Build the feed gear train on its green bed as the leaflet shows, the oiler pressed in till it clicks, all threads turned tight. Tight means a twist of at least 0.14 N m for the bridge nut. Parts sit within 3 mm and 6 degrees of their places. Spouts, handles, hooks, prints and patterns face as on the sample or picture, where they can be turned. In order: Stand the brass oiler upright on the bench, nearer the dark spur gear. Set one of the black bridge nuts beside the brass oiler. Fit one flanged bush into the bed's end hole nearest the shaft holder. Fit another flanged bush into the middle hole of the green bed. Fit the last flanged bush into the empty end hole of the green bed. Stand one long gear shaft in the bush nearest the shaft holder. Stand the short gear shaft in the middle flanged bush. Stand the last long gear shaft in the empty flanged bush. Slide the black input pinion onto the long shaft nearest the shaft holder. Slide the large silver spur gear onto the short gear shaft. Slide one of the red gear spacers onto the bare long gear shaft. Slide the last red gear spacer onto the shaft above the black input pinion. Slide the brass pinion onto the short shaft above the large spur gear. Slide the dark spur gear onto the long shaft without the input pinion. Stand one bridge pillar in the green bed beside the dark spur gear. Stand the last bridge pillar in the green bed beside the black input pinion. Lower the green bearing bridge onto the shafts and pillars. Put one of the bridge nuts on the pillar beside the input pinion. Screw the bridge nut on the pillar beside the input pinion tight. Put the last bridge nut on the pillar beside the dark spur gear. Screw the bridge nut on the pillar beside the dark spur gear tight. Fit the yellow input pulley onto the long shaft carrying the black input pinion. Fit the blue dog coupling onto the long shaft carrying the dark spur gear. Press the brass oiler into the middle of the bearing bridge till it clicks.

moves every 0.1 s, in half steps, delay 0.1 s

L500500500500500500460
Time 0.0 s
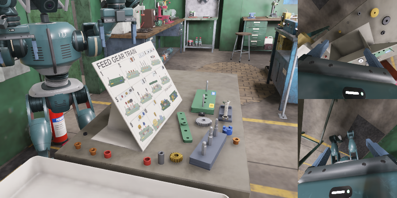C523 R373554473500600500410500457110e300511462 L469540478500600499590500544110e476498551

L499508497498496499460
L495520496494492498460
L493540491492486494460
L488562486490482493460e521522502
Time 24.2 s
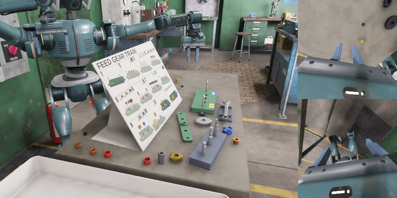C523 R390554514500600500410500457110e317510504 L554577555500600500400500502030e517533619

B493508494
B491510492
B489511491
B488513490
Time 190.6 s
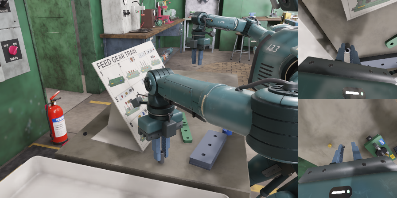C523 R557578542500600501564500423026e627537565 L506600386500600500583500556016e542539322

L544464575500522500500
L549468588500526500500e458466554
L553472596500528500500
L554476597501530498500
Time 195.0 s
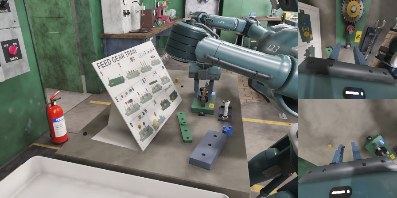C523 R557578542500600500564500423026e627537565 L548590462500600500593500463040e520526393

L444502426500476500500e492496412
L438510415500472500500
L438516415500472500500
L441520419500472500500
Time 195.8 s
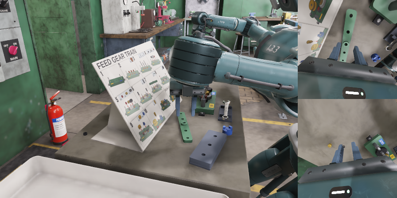C523 R557578542500600500564500423026e627537565 L528596435499600500600501498040e520530361

L497512497500496500500
L498508499
hold
L502500501
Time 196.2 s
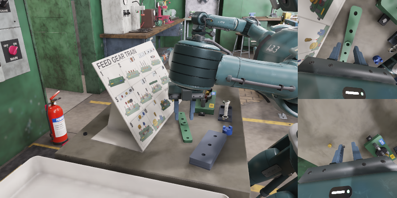C523 R557578542500600500564500423026e627537565 L527598434499600500600501500040e520531360

hold
hold
L500512500
L500526500
L500534500
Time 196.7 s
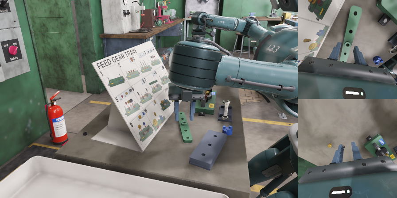C523 R557578542500600500564500423026e627537565 L527601434499600500600501500040e520532361

L500530500e497508507
L500522500
L500512500
hold
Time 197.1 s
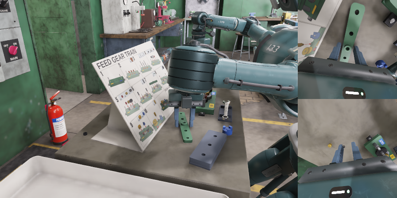C523 R557578542500600501564500423026e627537565 L527606434499600500600501500040e519534362

hold
hold
L500500500500500500460
hold
hold
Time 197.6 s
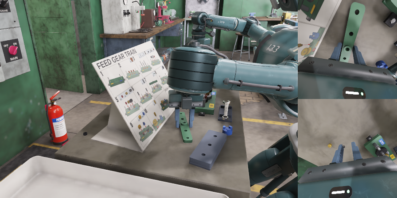C523 R557578542500600500564500423026e627537565 L527606434499600500600501500029e519534362

hold
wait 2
L499492502
L501480507500502500500
L504464526500504500500
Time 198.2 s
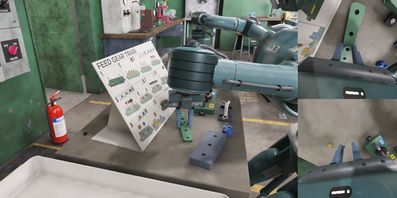C523 R557578542500600500564500423026e627537565 L527605434500600500600500500029e519534362

L510452554500506500500
L515446578500510500500
L519448593500512500500
L525450600500512500500
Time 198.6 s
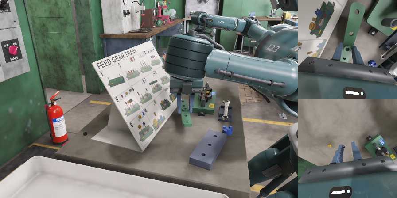C523 R557578542500600501564500423026e627537565 L530594449500600500600500493029e518529376

L534452599500514500500e512474599
L545454593502514501500e518476595
L556454587502514501500e525474589
L565454582502514501500
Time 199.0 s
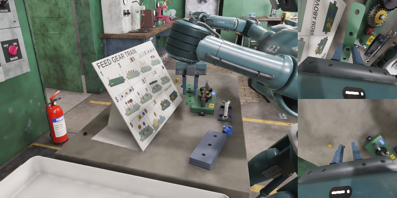C523 R557578542500600501564500423026e627537565 L540585469500600500599500483029e522524397

L572456576500514500500
L570470565500512500500
L560492554502512501500
L541510537502510501500
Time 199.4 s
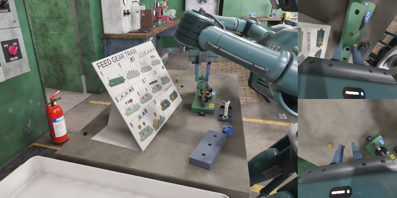C523 R557578542500600501564500423026e627537565 L554579483499600500597501474029e529521413

L520520519501506498500
L507520505501504498500
L502512501
L500506500
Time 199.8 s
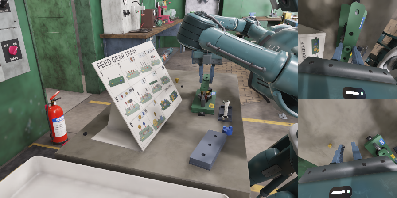C523 R557578542500600500564500423026e627537565 L557583486500600500596500471029e530523416

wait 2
L501496498
hold
L500498500
L500502500
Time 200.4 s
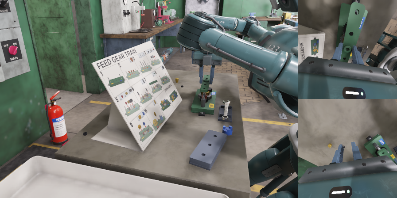C523 R557578542500600500564500423026e627537565 L557583486500600500596500471029e530523416

L500506500
L501508498
L500510500
L500510500
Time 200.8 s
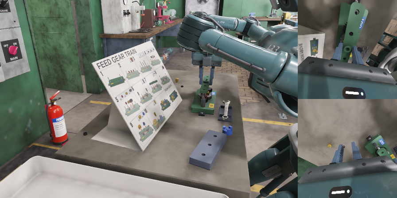C523 R557578542500600500564500423026e627537565 L557585486500600500596500471029e530524416

L500510500
L500510500
L500508500
L500508500
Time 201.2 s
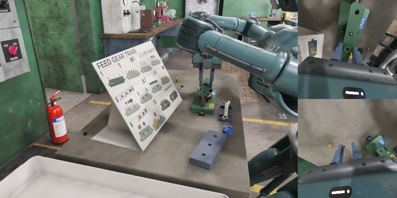C523 R557578542500600500564500423026e627537565 L557588486500600500596500471029e529525416

L500510500
L500510500
L500510500
L500510500
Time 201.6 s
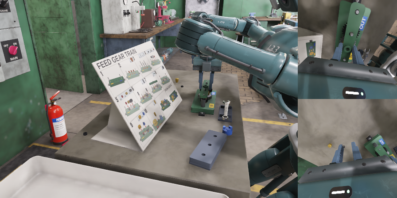C523 R557578542500600500564500423026e627537565 L557590486500600500596500470029e529526416

L500510500
L500508500
L500508500
L500498500
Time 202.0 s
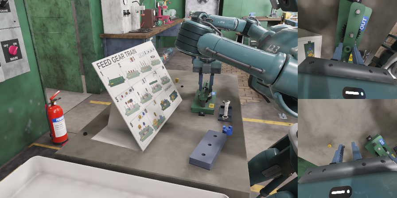C523 R557578542500600501564500423026e627537565 L557592486500600500596501471029e529527417

hold
hold
hold
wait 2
L500500500500500500510
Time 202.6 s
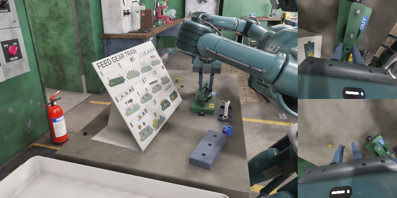C523 R557578542500600500564500423026e627537565 L557592486500600500596500471029e529527417

L500500500500500500509
hold
L501490498
L501476498
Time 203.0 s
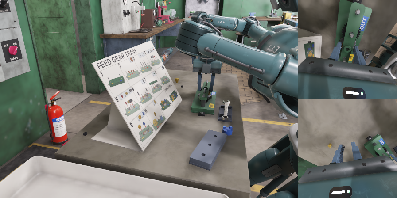C523 R557578542500600500564500423026e627537565 L557592486500600500596500471038e529527416

L492464483502498501500
L481458464503496499500
L468466437505494498500
L456482414505494498500
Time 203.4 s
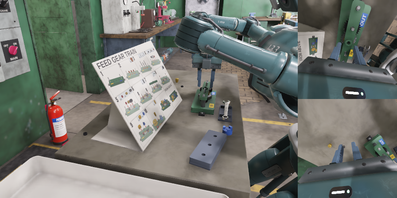C523 R557578542500600500564500423026e627537565 L555585482500600501596501472038e528524412

L451496401505494498500
L450504398505494498500
L450508398505492498500
L450508398507492499500
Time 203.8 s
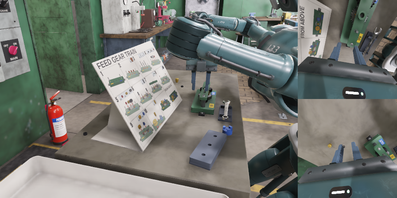C523 R557578542500600500564500423026e627537565 L544583460501600507597500477038e520525382

L450508398507490499500e505518372
L450508398507490499500e516520370
L450508398507490499500e528526373
L450508398508490497500e540532371
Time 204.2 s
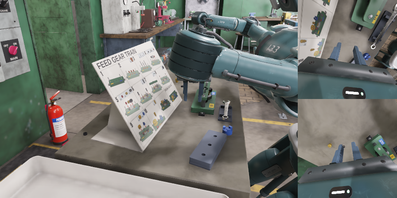C523 R557578542500600500564500423026e627537565 L533585439501599513599501484038e522530354

L450508398510490498500e552534379
L450506398509490499500e561534387
L450508398509488499500e569532399
L449508400509488499500
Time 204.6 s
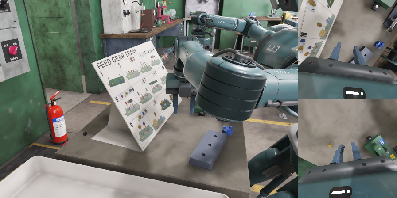C523 R557578542500600500564500423026e627537565 L522587417501598520600500491038e535537329

L447506399509488499500
L448506397509488499500
L441508403511488500500
L429510416510488502500
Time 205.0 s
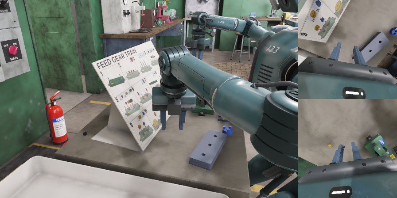C523 R557578542500600500564500423026e627537565 L513588398500596527600500499038e547542317

L413510444508490501500
L400510475508490501500
L392510508510488502500e450490535
L393508531510488502500e438488548
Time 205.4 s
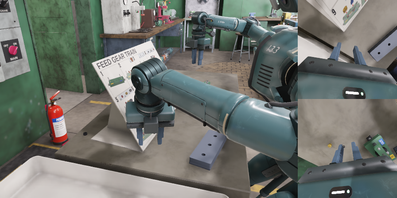C523 R557578542500600500564500423026e627537565 L492590386497594535600500508038e547544317

L394508544510490502500e431488560
L395508549508490501500e433498565
L394506551507490503500e435502572
L399508555507490503500e439504578
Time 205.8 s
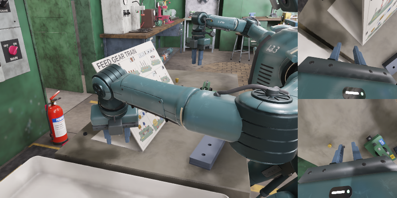C523 R557578542500600501564500423026e627537565 L470591394494591541599500515038e533543330

L404508563509490504500e439504587
L410508575508490501500
L424508587507492503500
L441510599507492503500
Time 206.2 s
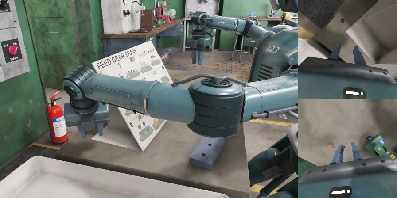C523 R557578542500600501564500423026e627537565 L451593407490588546598499522038e521545350

L458512593507492503500
L472520577506494502500
L483522551504496502500
L492520525504496502500
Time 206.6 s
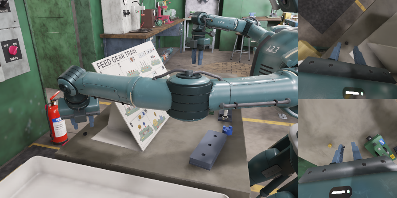C523 R557578542500600501564500423026e627537565 L442597424487586549597500526038e517548365

L497512507
L501510503
hold
hold
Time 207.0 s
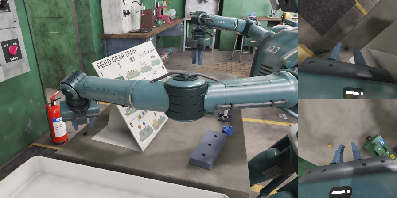C523 R557578542500600500564500423026e627537565 L442599425486585550596500528038e517550365

hold
L500508500500500500486
L500516500
L500522500
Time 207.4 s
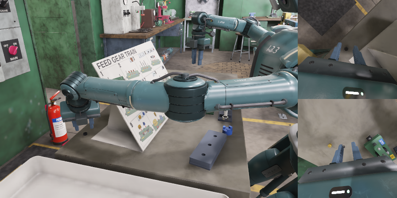C523 R557578542500600500564500423026e627537565 L442601425486585550596500528027e517550365

L499518502
L499512502
L500506500
L500504500
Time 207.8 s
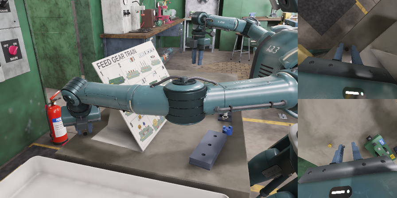C523 R557578542500600500564500423026e627537565 L442604426486585550596500528024e517552365

L500502500
hold
hold
L500498500500500500476
hold
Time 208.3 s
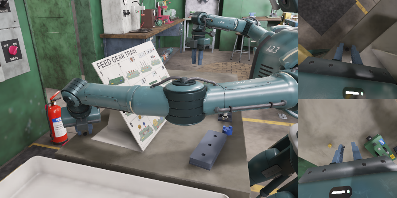C523 R557578542500600500564500423026e627537565 L442604426486585550596500528023e517552365

L500500500
hold
hold
hold
L501494498500502500500
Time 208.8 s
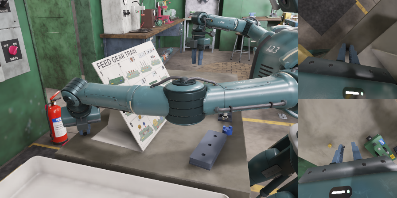C523 R557578542500600500564500423026e627537565 L442604426486585550596500528012e517552365

L503484493
L506474475500504500500
L513472445500506500500
L518474416500506500500
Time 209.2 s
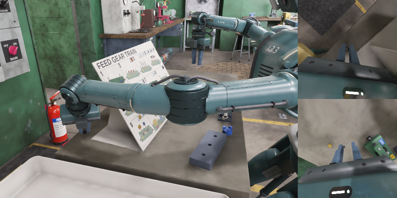C523 R557578542500600500564500423026e627537565 L443600420487586550597500525012e518550360

L524480402500508500500
L532486399500510500500
L542488401500510500500
L556488409501510498500
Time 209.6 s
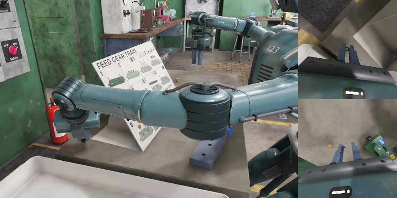C523 R557578542500600500564500423026e627537565 L450596399489585551598501519012e525549342

L571486419501512498500e556492415
L584486431498512499500e564492416
L593488444498512499500e570494421
L601490456501512498500e574500427
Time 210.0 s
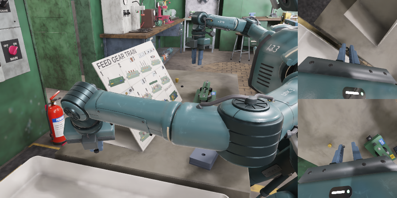C523 R557578542500600500564500423026e627537565 L466593384493586551599501511012e538547324

L604488464501514498500e575500436
L604486481501514498500e570500447
L603484507501514498500
L597486539501516498500
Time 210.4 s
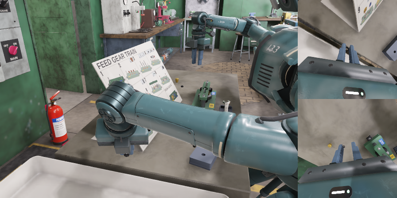C523 R557578542500600500564500423026e627537565 L488591380499586552600501501012e553547312

L583488566500516500500
L571488584500514500500
L566488591501514498500
L562488594501514498500
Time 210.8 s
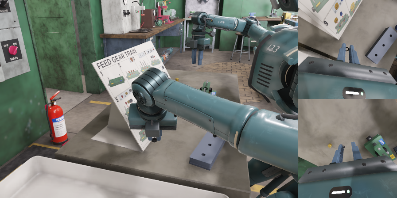C523 R557578542500600500564500423026e627537565 L505588396504586551600501491012e553547313

L559488592500514500500e460488528
L559488592500514500500e453484534
L559486592501514498500
L560488593501514498500
